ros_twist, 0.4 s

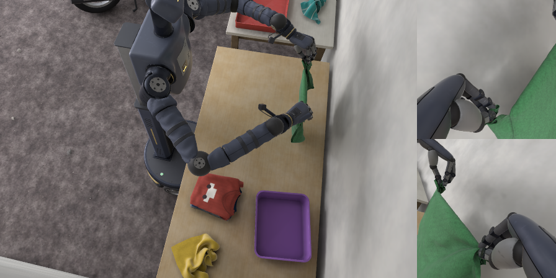R 653 -95 1177, 34 41 -85, 54 66 53, 0, tips 15 43 124, 21 54 126, 3 49 126, -13 47 122, -27 49 110. L 649 196 1176, 48 -21 -85, -78 35 -53, 0, tips 16 -39 125, 23 -53 127, 4 -53 126, -13 -47 122, -28 -49 109. Base. Camera 469 -887 2382, -13 43 -89, 97 24 -2

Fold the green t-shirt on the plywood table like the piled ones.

right_twist: {linear: {x: -0.117, y: -0.001, z: -0.091}, angular: {x: -0.08, y: 0.07, z: 0.00}}
right_gripper: {position: 0.000}
right_thumb: {thumb_x: 0.000, thumb_y: 0.000, thumb_z: 0.000}
right_index: {index_x: 0.000, index_y: 0.000, index_z: 0.000}
right_middle: {middle_x: 0.000, middle_y: 0.000, middle_z: 0.000}
right_ring: {ring_x: 0.000, ring_y: 0.000, ring_z: 0.000}
right_little: {little_x: 0.000, little_y: 0.000, little_z: 0.000}
left_twist: {linear: {x: -0.115, y: 0.000, z: -0.090}, angular: {x: 0.05, y: 0.09, z: -0.05}}
left_gripper: {position: 0.000}
left_thumb: {thumb_x: 0.000, thumb_y: 0.000, thumb_z: 0.000}
left_index: {index_x: 0.000, index_y: 0.000, index_z: 0.000}
left_middle: {middle_x: 0.000, middle_y: 0.000, middle_z: 0.000}
left_ring: {ring_x: 0.000, ring_y: 0.000, ring_z: 0.000}
left_little: {little_x: 0.000, little_y: 0.000, little_z: 0.000}
cmd_vel: {linear: {x: 0.000, y: 0.000}, angular: {z: 0.000}}
